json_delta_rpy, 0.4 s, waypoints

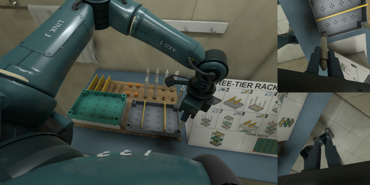R 330 -280 254, 1 1 -100, -43 -90 -1, 14. L 385 4 180, 0 0 -100, 99 -16 0, 15. Base. Head 29 47. Camera 99 38 553, 60 33 -73, 48 -88 0

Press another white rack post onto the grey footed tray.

{"right": {"position": {"x": 0.0, "y": -0.1, "z": -0.2}}, "left": {"position": {"x": 1.3, "y": -3.0, "z": -10.8}, "rotation": {"roll": 0.3, "pitch": -0.4, "yaw": 0.0}, "grip": 0.00}, "base": {"forward": 0.0, "left": -0.1, "turn_left": 0.0}, "head": {"pan": -0.1, "tilt": 0.0}}
